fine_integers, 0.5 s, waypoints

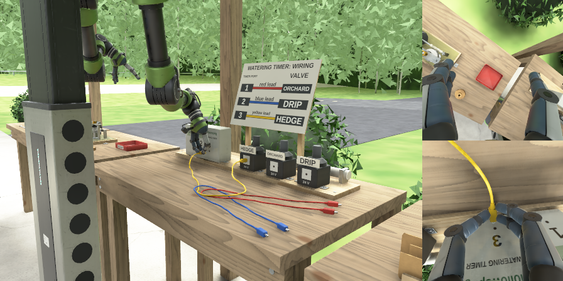R 489 11 72, 19 7 -98, 4 100 8, 8, tips 0 -12 145, 12 13 146, -12 13 146. L 511 656 386, 46 9 -88, 43 -90 12, 126, tips 0 75 145, 12 -74 147, -12 -74 147. Base. Camera -496 -1077 373, 68 71 -17, 72 -69 -1
48890,1099,7224,709,29526,1182,803,0,-1207,14451,1152,1326,14601,-1151,1287,14620,51120,65595,38602,29495,7116,7525,12610,0,7519,14543,1152,-7409,14653,-1152,-7409,14653,0,0,0

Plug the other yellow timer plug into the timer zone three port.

50250,1142,7243,703,29513,1166,0,0,344,13739,1152,-76,13999,-1151,-116,14016,51156,65618,38584,29494,7115,7509,12610,0,7519,14542,1152,-7410,14652,-1151,-7410,14652,10,2,2
